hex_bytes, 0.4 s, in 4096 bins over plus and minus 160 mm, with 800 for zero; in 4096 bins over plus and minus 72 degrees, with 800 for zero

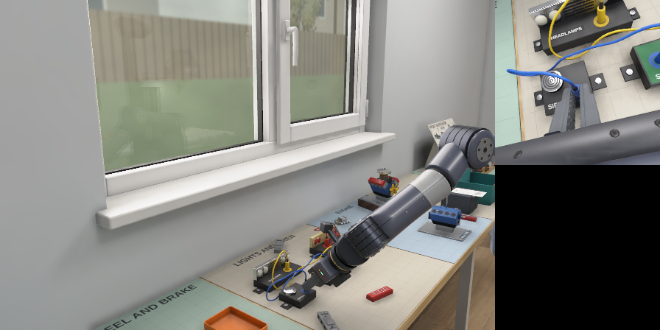R 144 523 949, -49 74 46, 68 -1 73, 9. Base. Camera 1327, -1 22 98, 100 2 0

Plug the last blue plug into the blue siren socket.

8058048007FC7F97FFC6F800800800
